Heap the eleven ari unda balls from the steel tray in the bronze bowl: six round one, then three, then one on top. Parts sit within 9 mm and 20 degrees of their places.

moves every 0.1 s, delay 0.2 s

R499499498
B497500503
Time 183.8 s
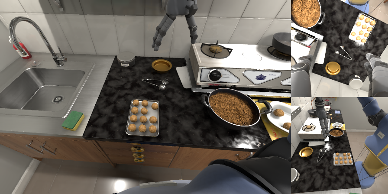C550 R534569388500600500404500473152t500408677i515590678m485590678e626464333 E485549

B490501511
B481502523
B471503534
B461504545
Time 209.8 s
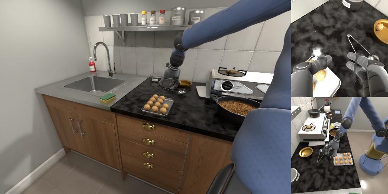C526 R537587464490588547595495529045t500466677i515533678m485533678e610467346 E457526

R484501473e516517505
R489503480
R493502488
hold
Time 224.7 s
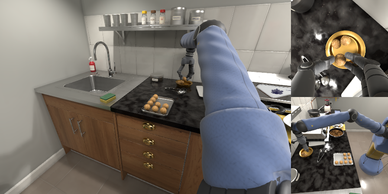C526 R583587517489599498597511521027t500475676i515525678m485525678e565502395 E457526

R500520498
R500513498
R500507497
R500502498
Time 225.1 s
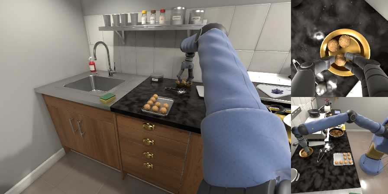C526 R583597516489599497597511521027t500475676i515525678m485525678e567504395 E457526

hold
hold
R499498498
hold
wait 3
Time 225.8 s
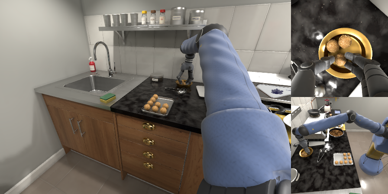C526 R583598517489599498597511521027t500475676i515525678m485525678e568505395 E457526

hold
R499498497t500503499i500497499m500498499
R499499497t500501500i500499500m500499500
Rt500499500i500502500m500502500
R500498499t500497500i500503500m500503500
R501493499500500504500t500496500i500504500m500504500
R501488498499500507500t500493500i500507500m500507500
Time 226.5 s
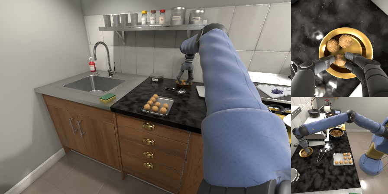C526 R583599516489599498597511521030t500473677i515526678m485526678e568505395 E457526

R500487496498500509500t500494500m500505500
R496489496498500509500
R494494496499500506500e507512503
R492497496
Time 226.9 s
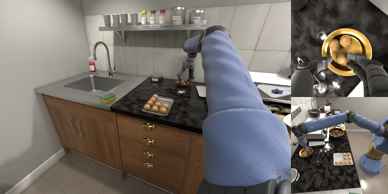C526 R583595516480598496596521520044t500466677i515533678m485533678e571507395 E457526

R491497496
R490497497
R491499497
R491499496
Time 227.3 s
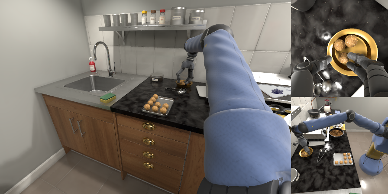C526 R580594515477597495595524520045t500466677i515533678m485533678e573505394 E457526

R491498496
R491497497
hold
R498497498
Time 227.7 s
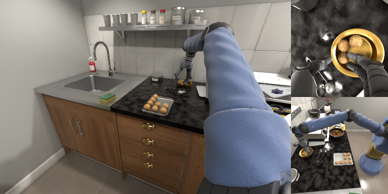C526 R576594515476597495595524520045t500466677i515534678m485533678e572504394 E457526

R499490497
R498482496
R493480487503499497500e498486494
R489484477505498494500e505473485
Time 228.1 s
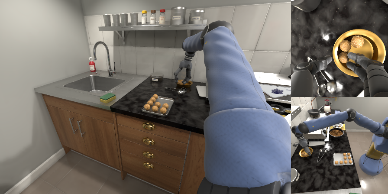C526 R575592514476597495595524520045t500466677i515534678m485533678e572503393 E457526

R486486470506497492500e512469479
R486490466505497492500e518475479
R484494464504497492500e521478478
R481495460503497492500e521477476
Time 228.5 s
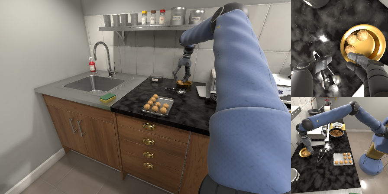C526 R570586506484599502596515525045t500466677i515534678m485533678e576490385 E457526

R478495455503496492500
R476494450503496493500
R475496447502496493500e518484476
R474497447501497493500e514488481
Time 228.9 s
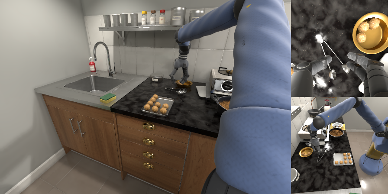C526 R562586489495600508595502530045t500466677i515534678m485533678e587478373 E457526

R473500448499496494500
R473500448498496495500
R474502447497496495500
R474501448496496496500
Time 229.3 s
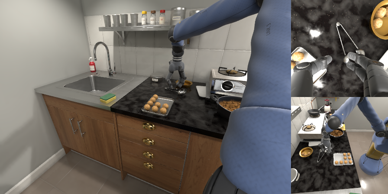C526 R552585468504599510593493535045t500466677i515534678m485533678e595470362 E457526

R473502448494497497500e499497498
R473502448492497497500e504507505
R474503448491496497500e499506506
R475502451490496497500
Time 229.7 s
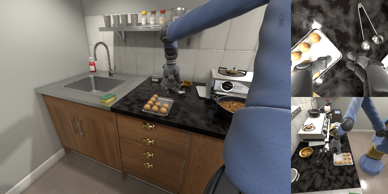C526 R541586447510599506591489540045t500466677i515534678m485533678e595465356 E457526

R476500456489496497500
R479501463488496498500
R485503473489497499500
R491503484492498499500
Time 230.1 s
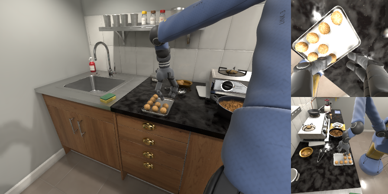C526 R532587427515599495587489547045t500466677i515534678m485533678e593463356 E457526

R496501493495499500500
R498499497
hold
hold
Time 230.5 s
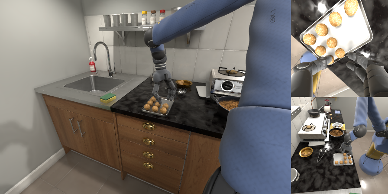C526 R529588421516598486586493551045t500466677i515534678m485533678e587462358 E457526

hold
hold
hold
R500499499
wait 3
R501512499t500505500i500494500m500495500
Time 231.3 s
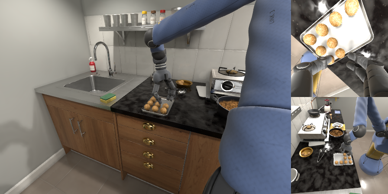C526 R529588421516598485586494550045t500466677i515534678m485533678e587462358 E457526

R502524499
R502525500t500505500i500494500
R501515499t500505500i500494500m500496500
R500506498t500505500i500494500m500496500
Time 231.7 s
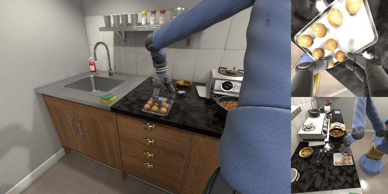C526 R529595422516598485586494550036t500470677i515529678m485529678e587465360 E457526

Rt500505500i500494500m500496500
Rt500501500i500498499m500501500
Rt500503499i500497499m500498500
Rt500506498i500495498m500496499
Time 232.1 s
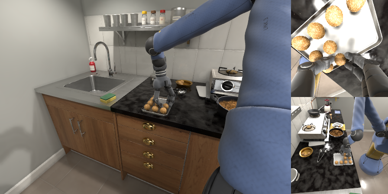C526 R529598421516598485586493550029t500474677i515524679m485526678e588467362 E457526

Rt500508497i500493498m500494498
hold
R500497498t500508498i500492498
R500489498t500508498m500495499
R501479500i500493498
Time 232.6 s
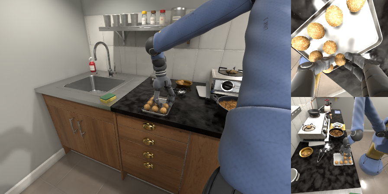C526 R529598421516598485586494550027t500475676i515524678m485525678e588467362 E457526

R503470508
R507468519
R513475534
R518486545e478502514
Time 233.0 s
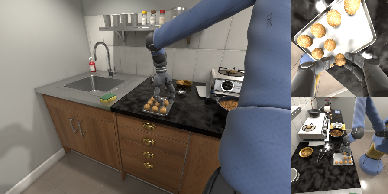C526 R530591423516598485586494551026t500475677i515523678m485525678e587463359 E457526

R521494550e477508520
R524497551
R525498549
R526497549502499500500
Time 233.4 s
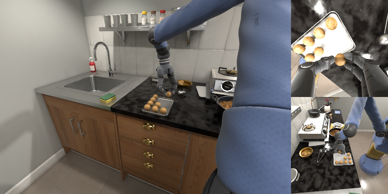C526 R537585440515598484586494550026t500475677i515523678m485525678e579463362 E457526

R527498548506498504500
R530498547509497508500
R533498545510497509500e532523509
R533498546509497508500e524524512
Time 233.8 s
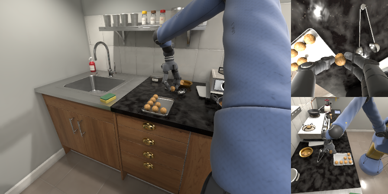C526 R547584461513598487586495551026t500475677i515523678m485525678e572467369 E457526

R532499546507497506500e510524517
R532498545505496504500
R534498544503496502500e478520524
R534498544501497500500e462520527
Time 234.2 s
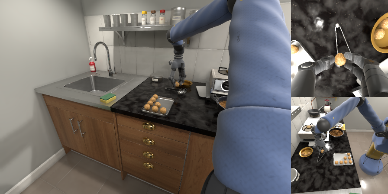C526 R560585481502600497584500554026t500475677i515523678m485525678e580475373 E457526

R533499541500497497500e455524531
R530498537499497495500e457531531
R527499532498497494500e462538531
R524500527497497493500e466544531
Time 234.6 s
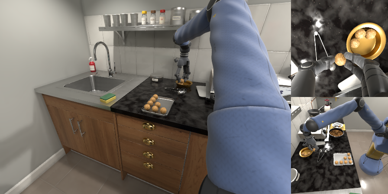C526 R574585500501600497581501558026t500475677i515523678m485525678e566482383 E457526

R521502523496497492500e472548530
R516504517496497491500e478548527
R511506511496498491500e484543522
R505503505
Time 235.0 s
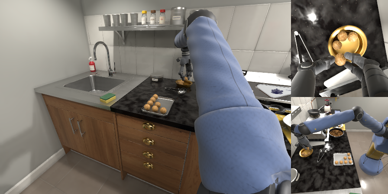C526 R585585512510599491579497562026t500475677i515523678m485525678e551496394 E457526

hold
hold
hold
hold
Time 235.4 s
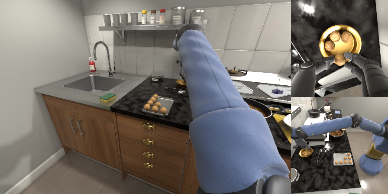C526 R588587516518598488577494563026t500475677i515523678m485525678e547504398 E457526

hold
R500499498
hold
hold
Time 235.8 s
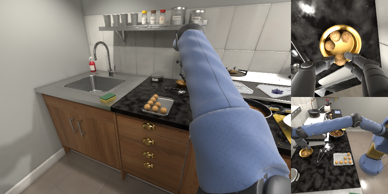C526 R588587516518598488577493563026t500475677i515523678m485525678e547504398 E457526

R500500498
R501508497
R501517496
R501521497e504511504
R500519498e504510504
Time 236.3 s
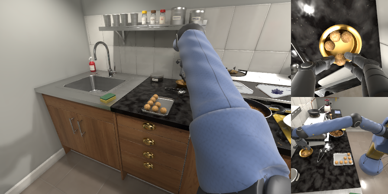C526 R588589516518598488577493563026t500475677i515523678m485525678e547504398 E457526

R500512498e503511505
R500506498e503511505
R500502498
hold
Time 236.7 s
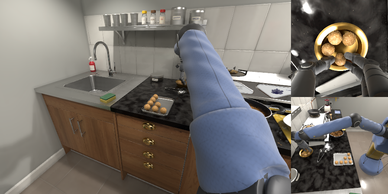C526 R589597515518598488577493563026t500475677i515523678m485525678e548505398 E457526

hold
R499498498
hold
Rt500504499i500496499m500497499
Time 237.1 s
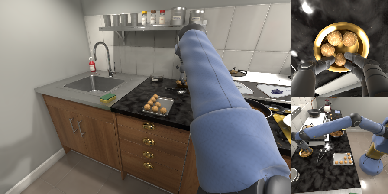C526 R589598515518598488577493563026t500475677i515523678m485525678e548505398 E457526

R500498498t500499500i500499500m500499500
R500499498t500499500i500502500m500502500
Rt500498500i500503500m500503500
R500495499499500501500t500497500i500504500m500504500
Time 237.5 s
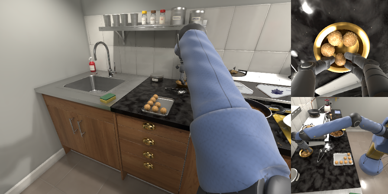C526 R589598515518598488577493563028t500474677i515524678m485525678e548504398 E457526

R500489499496500504500t500492500i500509500m500508500e513523508
R502486496495501507500i500507500m500505500e520524508
R504487490494501508500e523521506
R501491488495501506500e518515504
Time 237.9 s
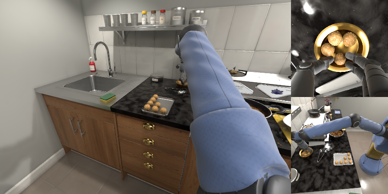C526 R589597516516598486578497563037t500470677i515529679m485530678e550506399 E457526

R498495488497500503500e508508502
R494497490
R493498490
R493498491
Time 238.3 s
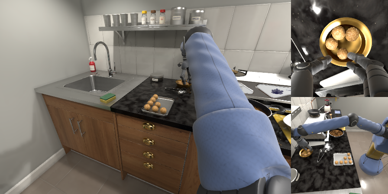C526 R589594512508597479578507562045t500465677i515533679m485533678e555506398 E457526

R493499490
R495499492
R498498495
R499493497
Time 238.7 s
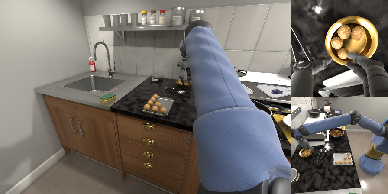C526 R586594509508597479578507562045t500466677i515533679m485533678e553501396 E457526

R499485497i500499499
R493480491501502501500
R484480479503504503500
R475483467504506504500
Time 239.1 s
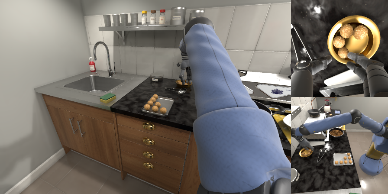C526 R586592508508597479578507562045t500466677i515533678m485533678e553499395 E457526

R471485460505506504500
R468488458505506504500
R467490456504507504500e516461466
R465492455504507505500
